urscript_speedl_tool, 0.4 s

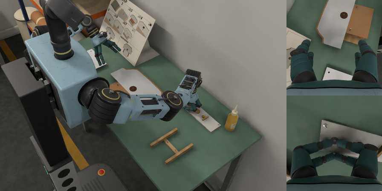R 225 1165 1006, 0 100 0, 78 0 -63, 6, tips 19 -10 110, 19 12 110, -19 6 108, -19 -6 108. L -189 1033 1270, 54 75 -38, -59 1 -81, 112, tips 19 66 131, 19 -66 131, -19 -66 131, -19 66 131. Base. Camera 2004, 0 73 69, 100 0 0

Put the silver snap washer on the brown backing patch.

speedl(in_tool([-0.019, -0.041, -0.113, 0.00, 0.00, 0.00]), a=5) # right
rq_move(255) # right
set_thumb([0.000, 0.000, 0.000]) # right
set_index([0.000, 0.000, 0.000]) # right
set_middle([0.000, 0.000, 0.000]) # right
set_ring([0.000, 0.000, 0.000]) # right
speedl(in_tool([0.000, -0.001, 0.001, 0.00, 0.00, 0.00]), a=5) # left
rq_move(0) # left
set_thumb([0.000, 0.000, 0.000]) # left
set_index([0.000, 0.000, 0.000]) # left
set_middle([0.000, 0.000, 0.000]) # left
set_ring([0.000, 0.000, 0.000]) # left
set_base([0.000, 0.000, 0.000])
